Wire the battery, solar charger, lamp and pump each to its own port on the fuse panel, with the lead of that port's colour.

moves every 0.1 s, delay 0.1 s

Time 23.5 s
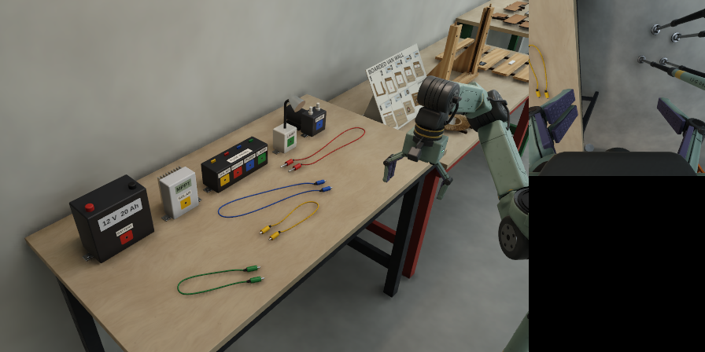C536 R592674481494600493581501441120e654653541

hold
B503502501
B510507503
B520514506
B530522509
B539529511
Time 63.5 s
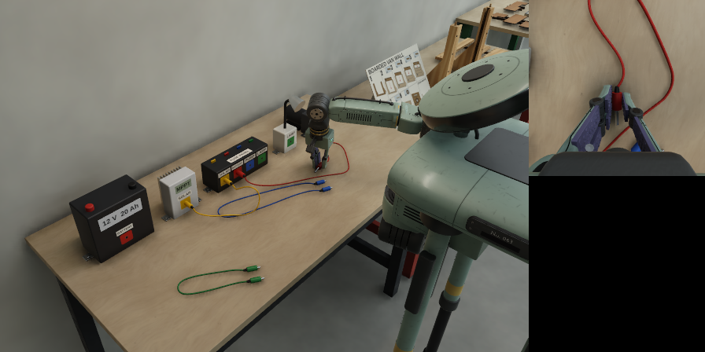C536 R549730591510598518587500451017e628672550

hold
hold
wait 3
R500499500500500500496
hold
R500497501
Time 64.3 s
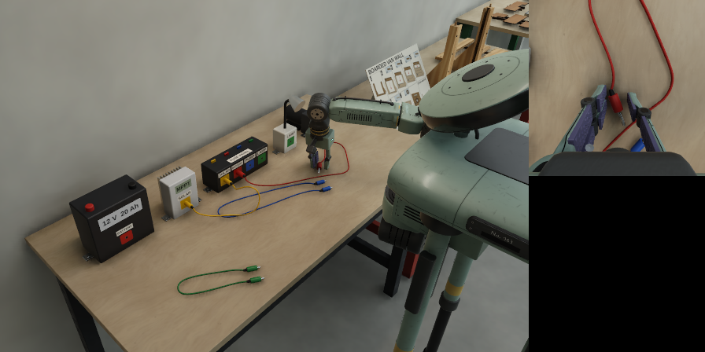C536 R549730591510598518587500451034e629672550

R500496501500499500500
R500494500499494500500
R501494499498488499500
R502494499498479500500e507501497
R503494500498472500500e512504495
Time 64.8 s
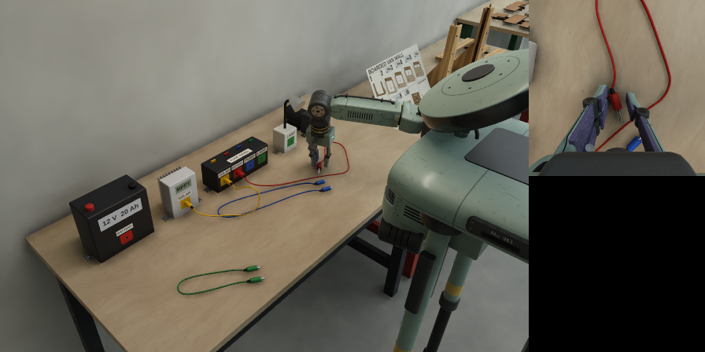C536 R550727591509598518591499459030e629672550

R504494499501465501500e517508493
R504495499505461501500e523511490
R504495499509459500500e524510488
R504496499512460497500e523509487
R503496499513460494500e520507488
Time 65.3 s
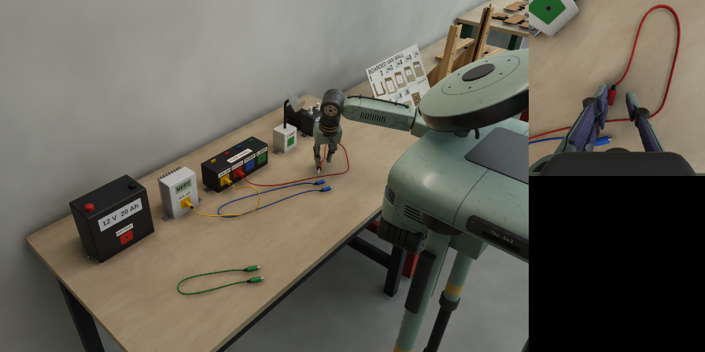C536 R551724591495597525598499521030e639676545

R503495500513460492500e516504489
R502494501510462489500e509500493
R502495501507462487500e504498496
R502495502501462486500e499497500
R502493503496462486500e493498505
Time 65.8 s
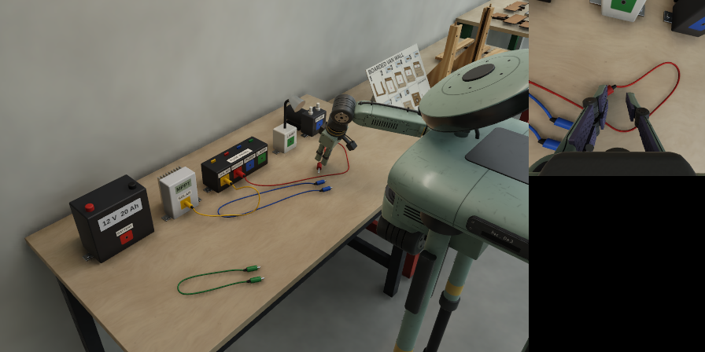C536 R553722591487592537557477578030e646678541

R501493504491460487500e488502510
R500495505487459490500e483505514
R499497505484458494500e481510516
R499499505483458498500e479513517
R499501504485459502500e480517516
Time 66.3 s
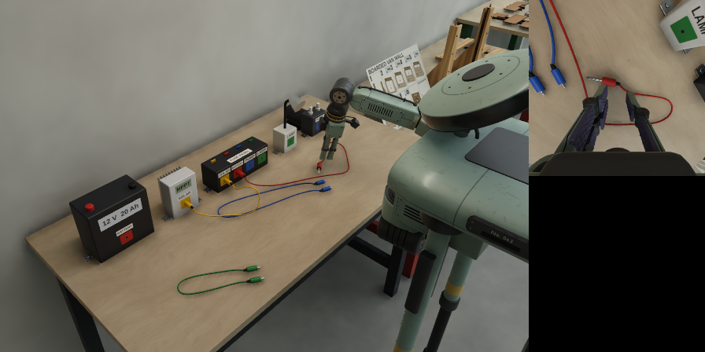C536 R553719593487599510485488598030e639679546

R499504504489463505500e485517512
R499505502494471505500e490507507
R499504501498479504500e497498501
R500502501500488503500e500495499
R500501501500494502500
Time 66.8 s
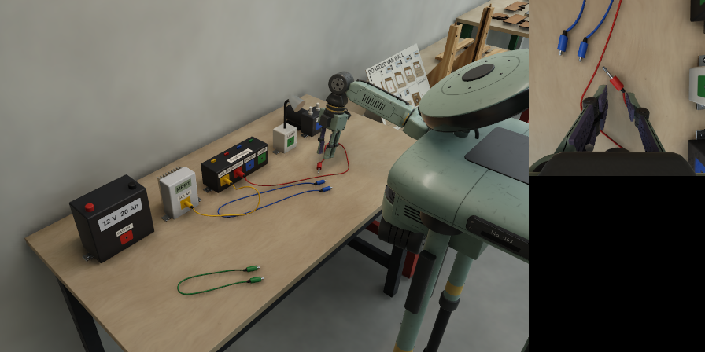C536 R553720594483597483432501574030e632685551

hold
hold
hold
R500497501501492500500
R498495501501483499500e490489503
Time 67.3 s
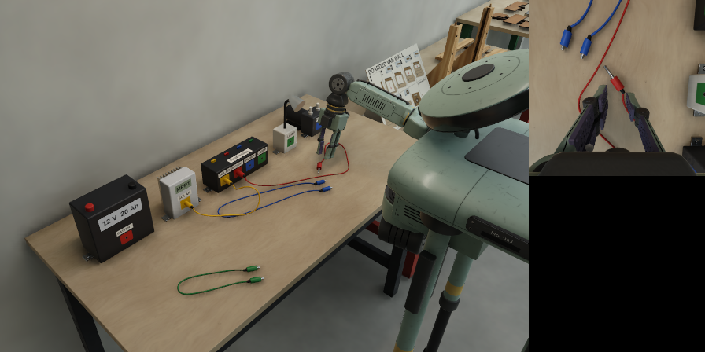C536 R553720595483597482428500569030e632684551

R494497501500473499500e482481505
R492500502500469499500e479479505
R494503502500476500500e485488504
R497504501500488500500e493496502
R499503500500496500500
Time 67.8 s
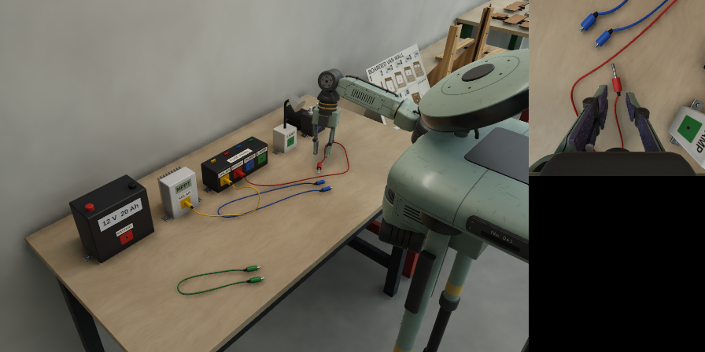C536 R550720596493597477405500532030e624677554

hold
hold
hold
R499509498500500501500
R499518495
R499520495
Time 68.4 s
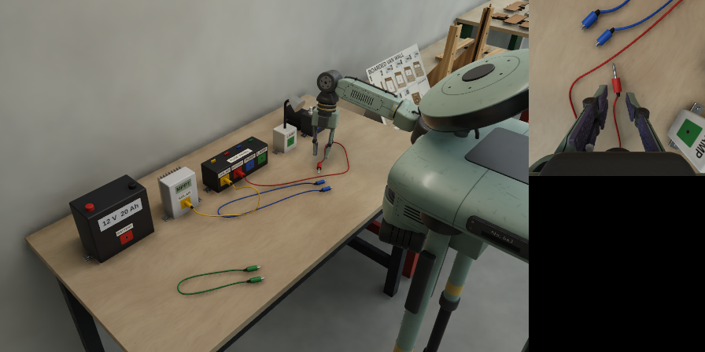C536 R550723595492597477405500531030e625680554

R499516496
R499511498e502504500
R499507498e502500499
R500503499
R500501500
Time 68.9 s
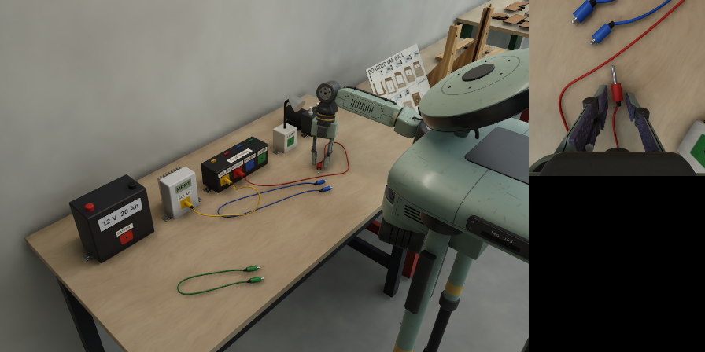C536 R549730593492597477405500531030e626682554

hold
hold
R500501500500500500470
hold
hold
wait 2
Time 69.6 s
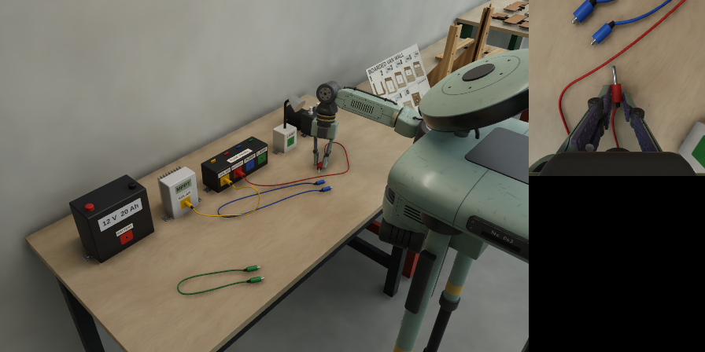C536 R550730593493597477405500531017e626682554

hold
hold
hold
R499499499
R499495498
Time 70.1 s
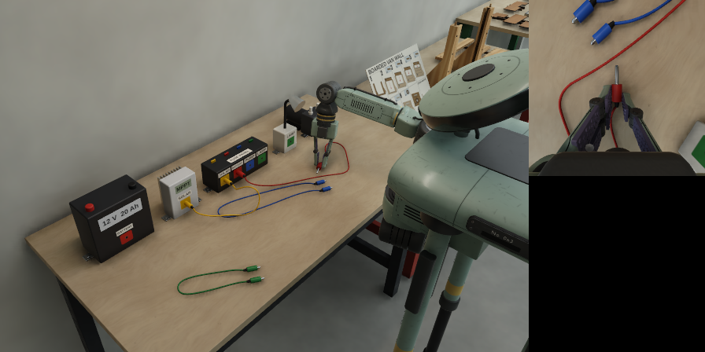C536 R550730593492597477405500531016e626682554

R496489493
R490484485500502500500
R481482475501505500500e498487498
R472482467501509500500e497483497
R465484461503514500500e495482497
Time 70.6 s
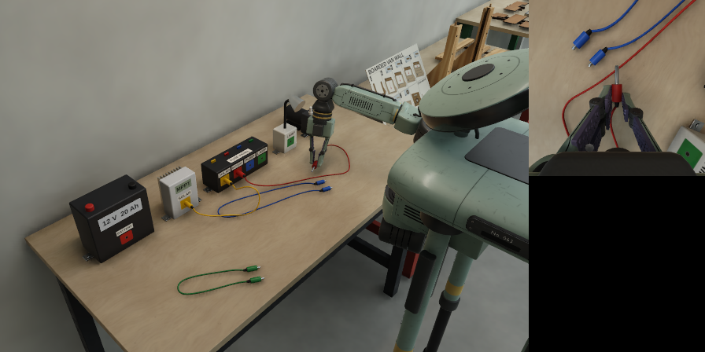C536 R543723585491597479407499536016e626678553

R462487458505519501500e495480496
R459488455508522502500e494477495
R457490454509524504500e490485499
R457492454510524506500e484492503
R456494454509524507500e476498508
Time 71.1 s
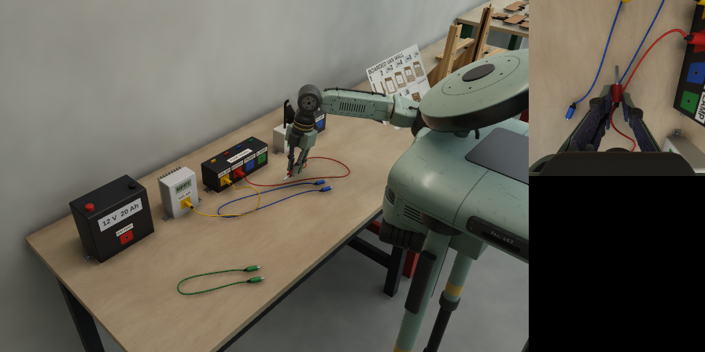C536 R522716562483599497426490567016e622668552

R454494453508524508500e465502512
R454496455505524510500e458503512
R452497454502524511500e452502511
R453498456499522512500e450498506
R452499457495521511500e446506506
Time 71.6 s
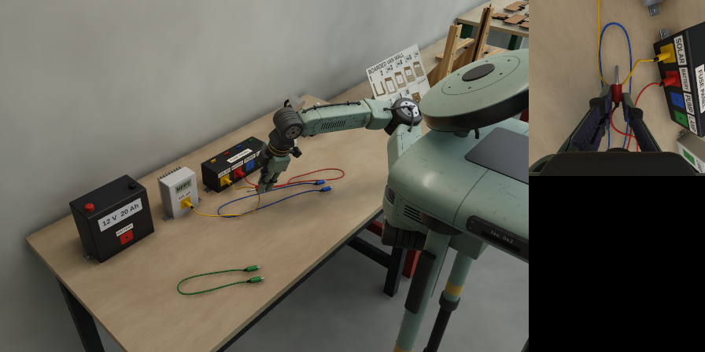C536 R497714537471594517464473589016e602667557

R452499457490521510500e444508503
R451500458486521508500e444503497
R450500458484520506500e445500492
R448501459482520504500e445503489
R448502460482520502500e446505486
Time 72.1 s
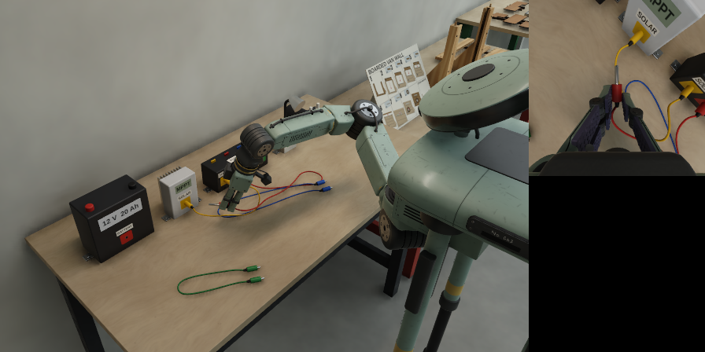C536 R471714514464593510503490599016e573668556

R448502460482520502500e448506483
R449502462483520501500e451507480
R449503465484521501500e453507477
R449504466486521501500e455507474
R449506467488521501500e457506471
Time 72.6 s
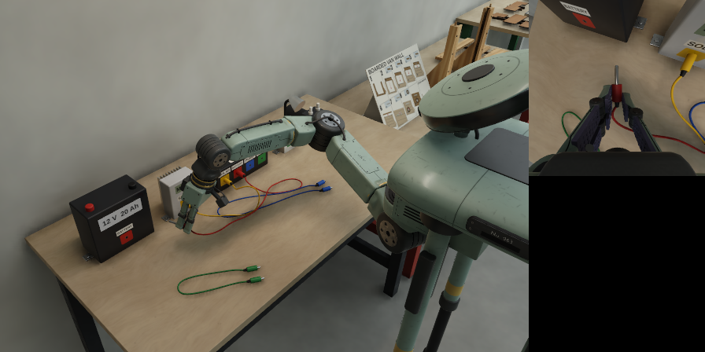C536 R444715494464593495540520590016e544671546

R449508470490520501500e460507469
R454510478492517502500e466508471
R461512486494514502500e474508476
R470511494496510502500
R482508500
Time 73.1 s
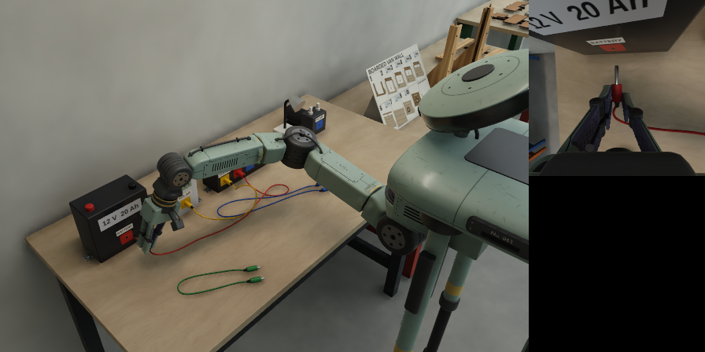C536 R420720481461592492564533569016e524675530

R491505503500502501500
hold
hold
hold
hold
R497500504
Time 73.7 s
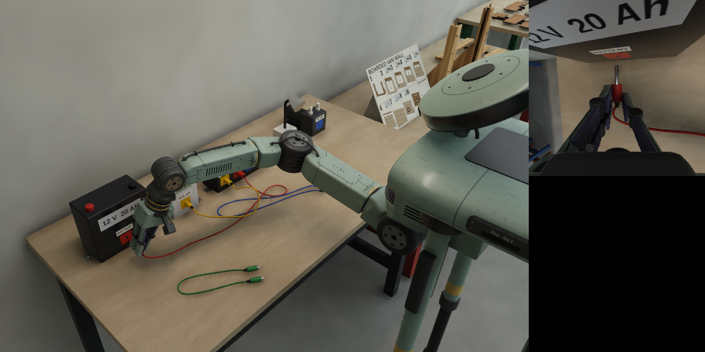C536 R417722481460591493566534567016e521677527

R494501508499500499500
R493501508
R494500506
R494500505
R492500507
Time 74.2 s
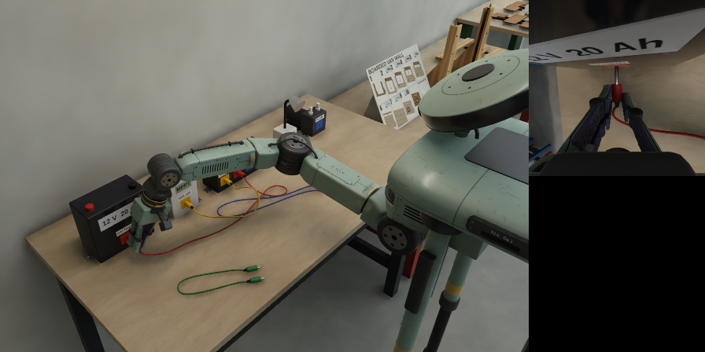C536 R414722484460592492566534567016e520678526

R491501508
R492500508500500501500
R491500510
R490500511
R488500512503502503500
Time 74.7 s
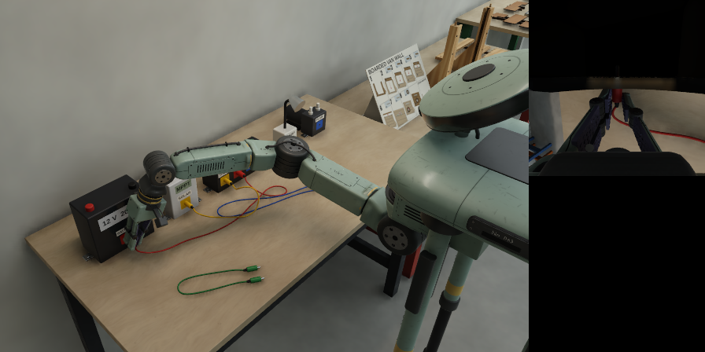C536 R411722487462592491565534568016e518680524

R487500514504503505500
R490499511
R493499508502501503500
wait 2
R495499507501501502500
R495499506
R494499508502502503500
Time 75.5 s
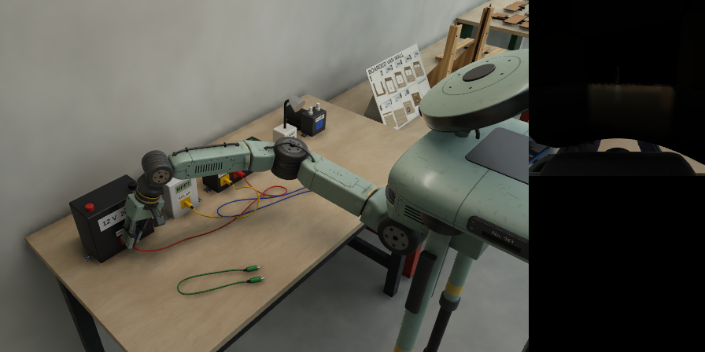C536 R409722489460591493565534568016e517680524

R492499509e500496499
R491499510503502504500
hold
R491499510502502503500
hold
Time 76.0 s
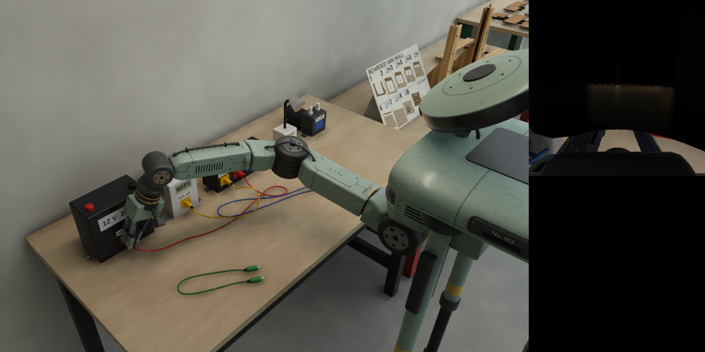C536 R409723489459591494565534568016e518679523

hold
R493499508501502503500
R494499507
R492499509
R490499511502502504500
R489499512
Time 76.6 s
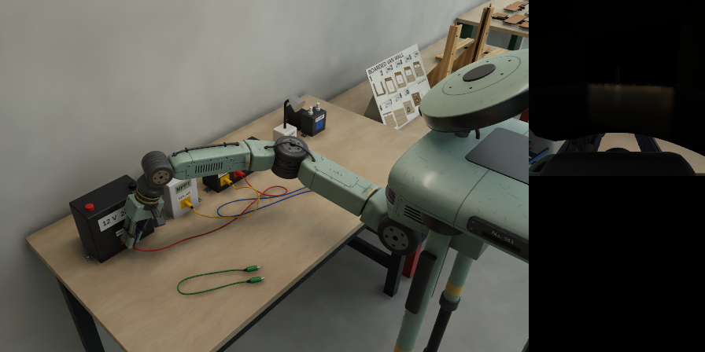C536 R409722489460591494565533568016e517679523

hold
hold
R495499507500501502500
R500498502498500500510
R501498501498500500509
R500499501
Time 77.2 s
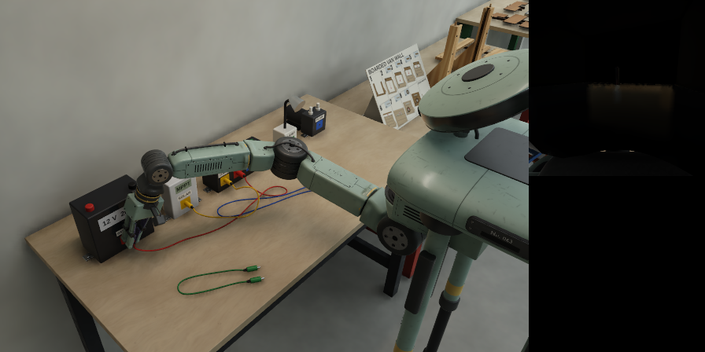C536 R409722489461592492565534568021e517680524

hold
R500499500
R505500496498499498500
R510500490496497495500
R513501487495496494500e500500500
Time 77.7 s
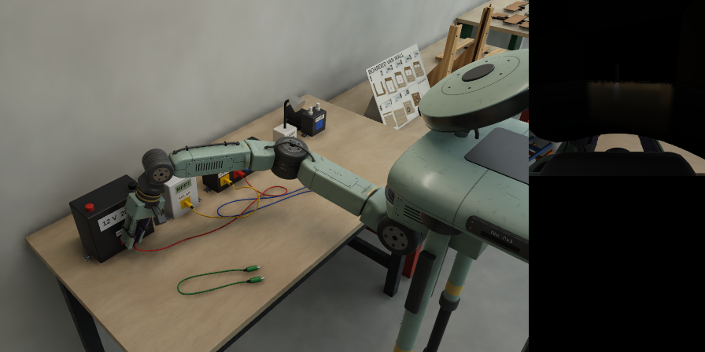C536 R411722488463592489565534568025e518680524

R513501488495497495500
R508501493496498497500
hold
R500500500
R500499500500500499485
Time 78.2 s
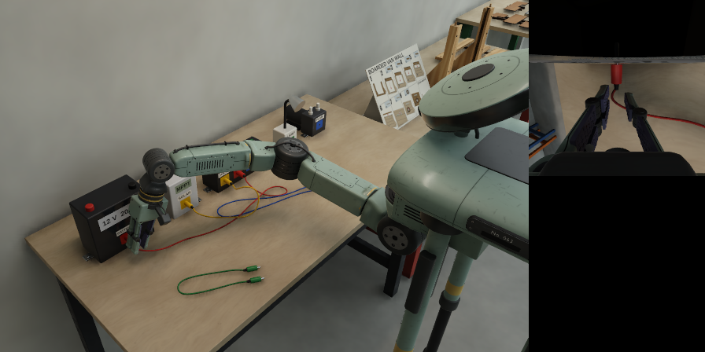C536 R415723484468593482565535568025e518681525

hold
hold
hold
hold
R500501501500500500497
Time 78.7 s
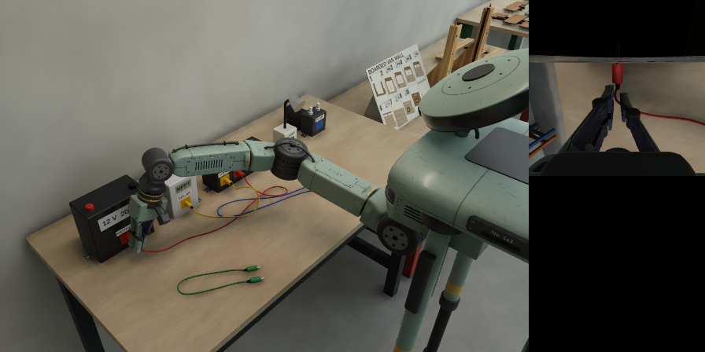C536 R415722483469593482565534568010e518681524

hold
hold
R500500502501500500505
R498500504
R496500506501501500500
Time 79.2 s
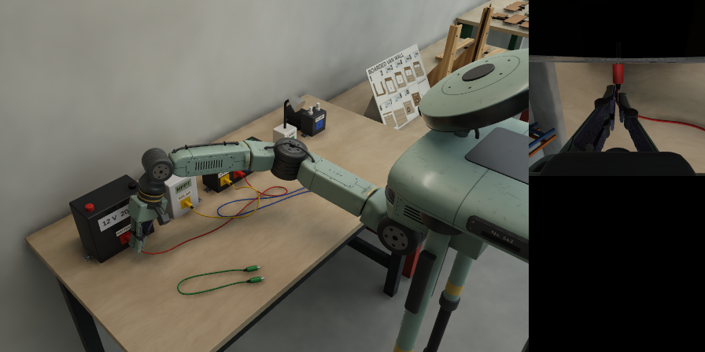C536 R414722483469593482564534569007e517681524

R495501506501501501500
R494501506502501502500
R492502509502502503500
R490502511503502503500
hold
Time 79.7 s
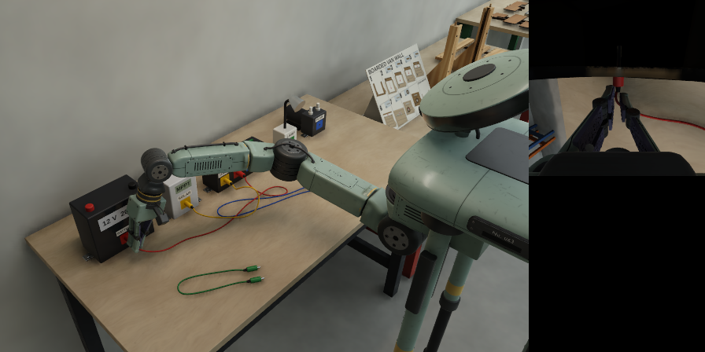C536 R413722484468593483564534569009e517681523

R492502511502502502500
hold
hold
R496501509501502501500
R499501506500501500500
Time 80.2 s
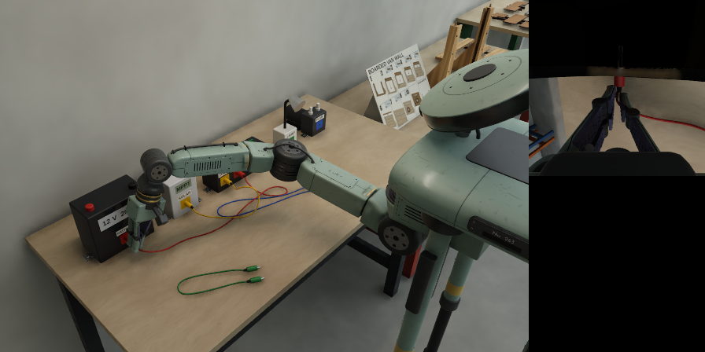C536 R413722484468593484564534569009e517681523

R502500503499501500500
R503500500500501500500
R503500499
hold
R501500500500500500500
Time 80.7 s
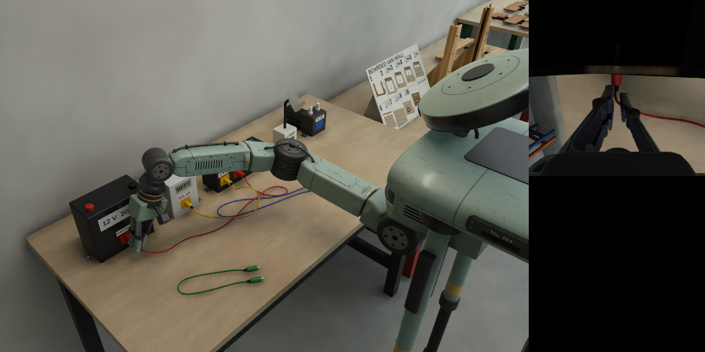C536 R414722484468593483565534568010e517681524

hold
R501499499500500499517
R502498499
R504495498
R508492498e506492505
R513489497500498500500
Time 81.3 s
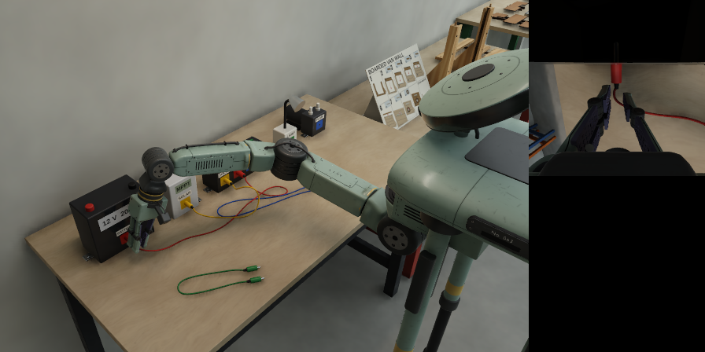C536 R415722484469594483565534568024e518681524

R518488496502493501500
R521488496505488501500
R523489496509479501500
R525491497512470502500e510490508
R526493497515464504500e511489509
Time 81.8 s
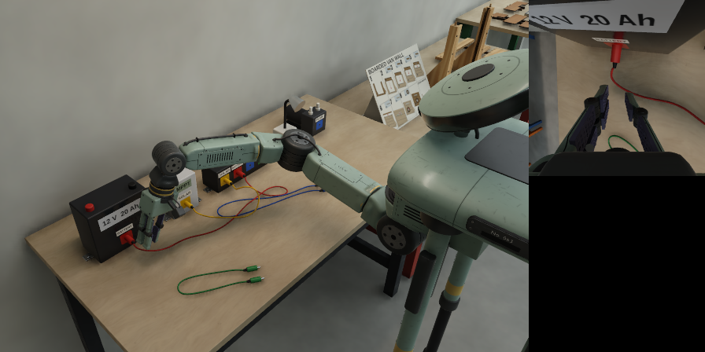C536 R425716482470594484551529581027e523677529

R527494497518460505500e513490510
R527495497519458505500e513492510
R527496497520458506500e514493511
R527497497520458507500e516494513
R527498497520458507500e517495513
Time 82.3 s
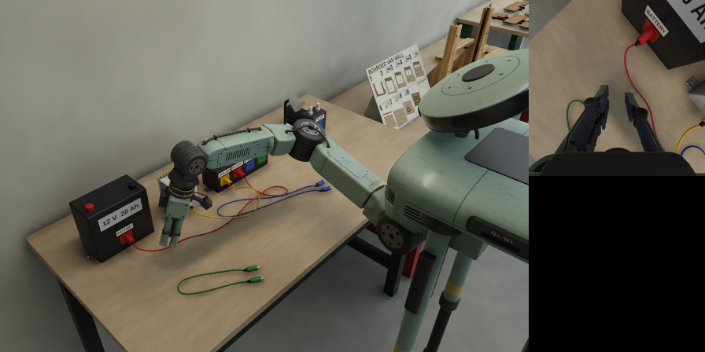C536 R439713481469595494481500598027e530672535

R527499497520458506500e518495513
R526498496519459505500e517496512
R526498496518459503500e516497511
R525499496518459502500e515499510
R525500496518459499500e512500508
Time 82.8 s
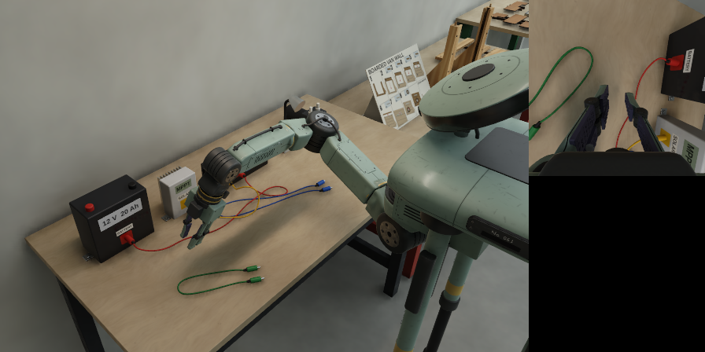C536 R453711479460592500421466551027e540669542

R524501496517459497500e508500505
R524501495516458494500e504501503
R523501495515457491500e499502500
R522502494513456487500e492503496
R522503493512456484500e486503492
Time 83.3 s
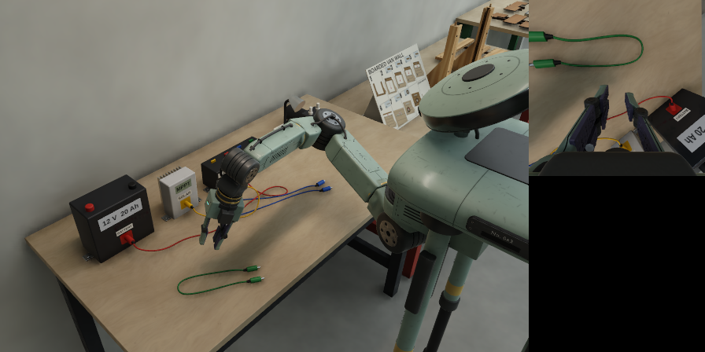C536 R467712476469595499412470463027e543670545

R521505493510456482500e483504490
R521506492508455481500e480507488
R521507492505455481500e479511488
R521508492503455482500e485500488
R520509493500457485500e491496491
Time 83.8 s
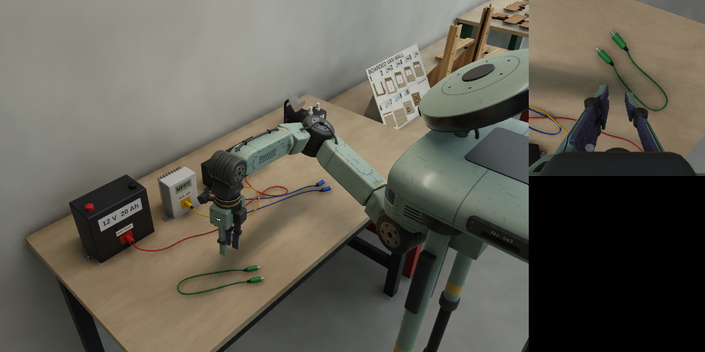C536 R478714472499600500457500409027e535673540

R519509494499460488500e496492493
R516511495498468492500e497497496
R512510497498478495500e497504499
R507508498498487497500e498507501
R503506499499494498500
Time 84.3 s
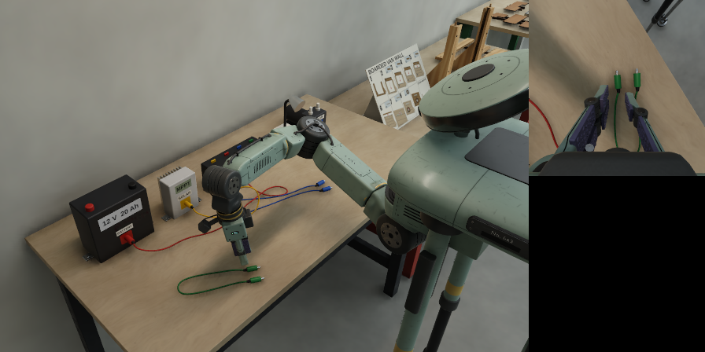C536 R487720469517598504522500403027e532672537

hold
R500500500500500500500
hold
hold
R502509501
R504518502501499500500
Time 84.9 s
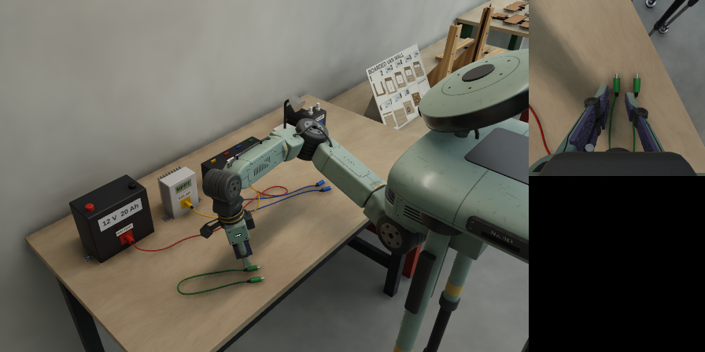C536 R488721469518598504525500403027e532673537

R504521502
R502517500
R502511500e502503503
R502507500
R501503500
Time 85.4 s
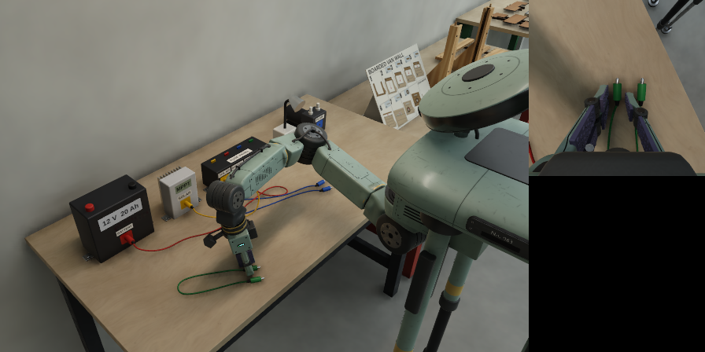C536 R489729470518598505526500403027e532677539

hold
hold
R499501500499500500473
hold
hold
R500501500500500500500
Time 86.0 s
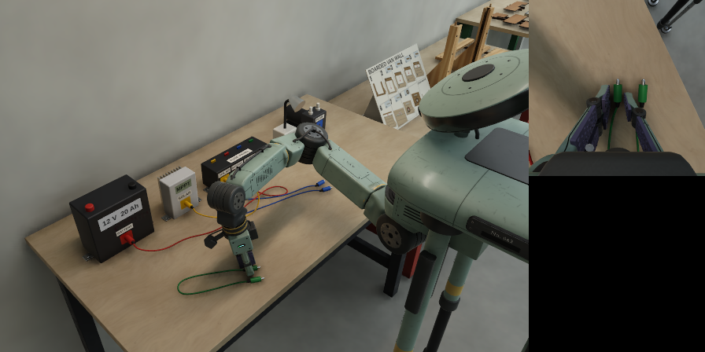C536 R489730470518598505526500403019e532678539

hold
hold
hold
hold
R500499500
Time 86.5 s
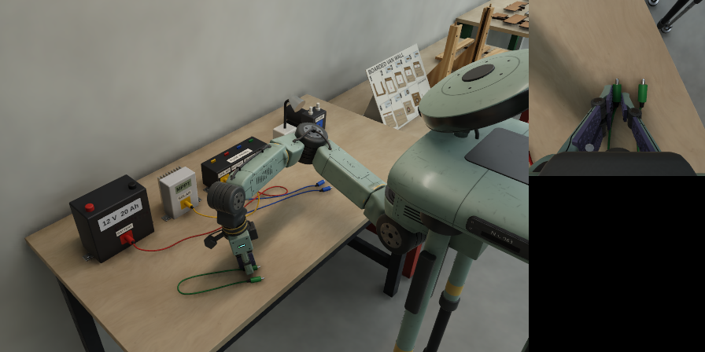C536 R489730470517598505526500403013e532678539

R501496500
R501490504501502500500
R502484510501506501500
R503482518502514502500e517485509
R505482528504523504500e526481513
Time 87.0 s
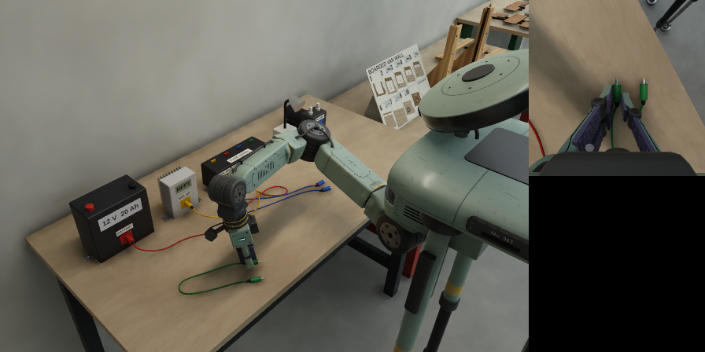C536 R490724474517599505516502401013e536674541

R507483534506531507500e536479517
R509485538506538510500e544479519
R510487541505543512500e551480519
R510489542503545514500e556484518
R511491543501545515500e556496518
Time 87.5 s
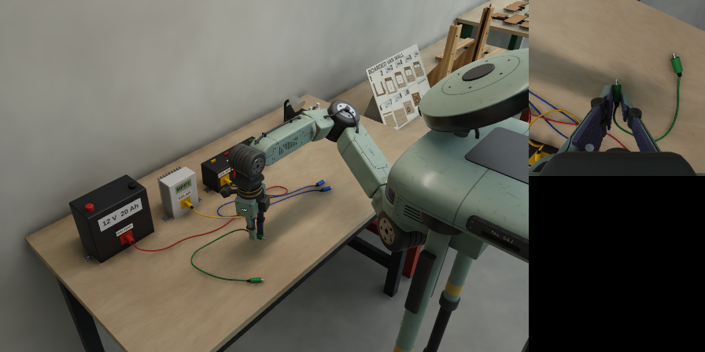C536 R494717492503600507454507411013e555665549

R512492543500545515500e553509519
R512494544498545515500e553511515
R511495543497545514500e554504509
R511496543496545513500e551499503
R511497542495545511500e546499500
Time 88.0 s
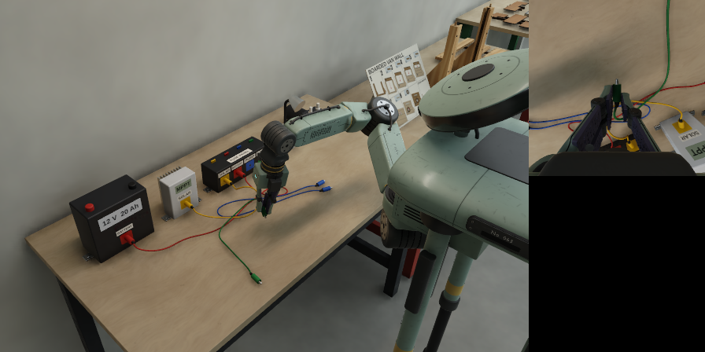C536 R500713515482598510404485475013e584667557

R511498542495544510500e539498497
R511498542495545508500e533495495
R510499542495545507500e522505499
R509500541495545505500e513510502
R507502540494544504500e508504500
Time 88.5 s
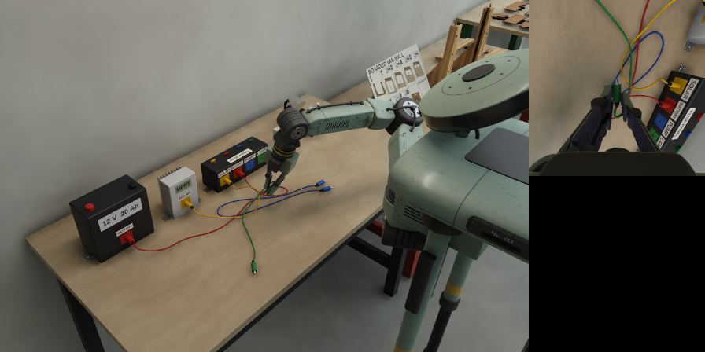C536 R506713538478596518421471554013e603667556

R507502540494546503500e506496498
R506502539495546503500e503492497
R505503539495545503500e499491497
R504504539495545503500e497493498
R503505537495545504500e495497500
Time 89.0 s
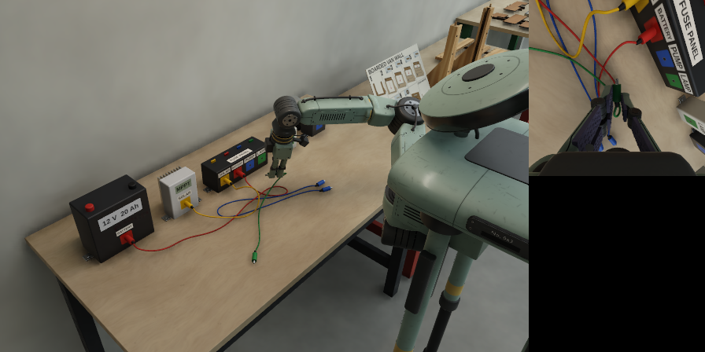C536 R509714559489597521489478597013e605666556

R502507536496544505500e493513506
R500508535497542507500
R498511530498535507500
R497512525499527506500
R497511518500517504500
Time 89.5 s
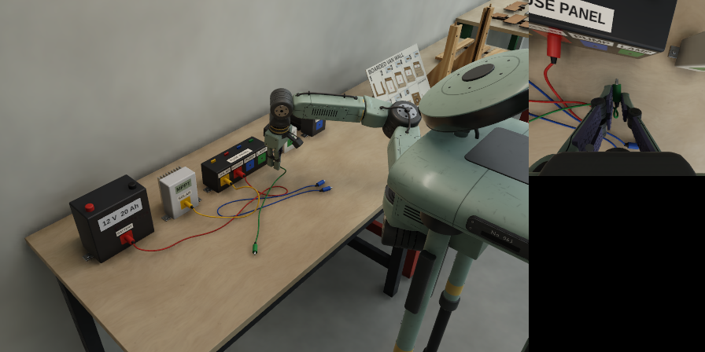C536 R510718577494598520559487579013e603670558

R497508510500509502500
R498504504
R499502501501501501500
hold
R500500500500500500500
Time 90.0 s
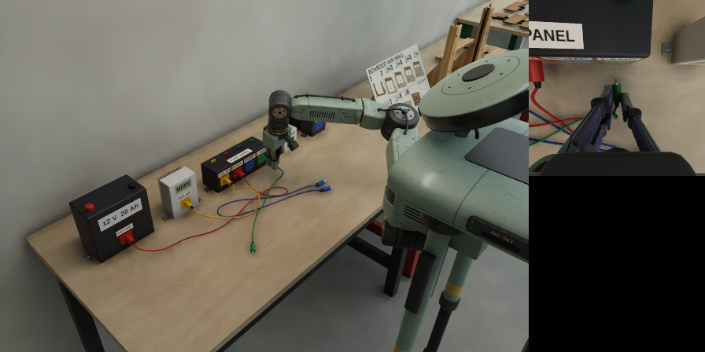C536 R509722581494598521569489571013e602673559

hold
hold
R496500503
R492501506499500500500e492500501
R491501508e491500501
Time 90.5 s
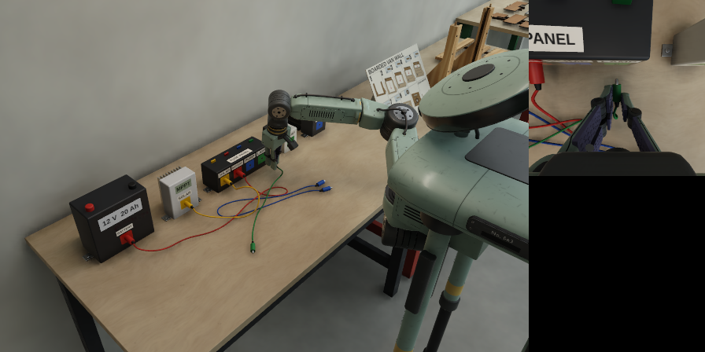C536 R507722582494598521569489571013e601673559

R492500508e491500501
R493499507e492501501
R494500506e495499500
R494500506501499501500
R493500507
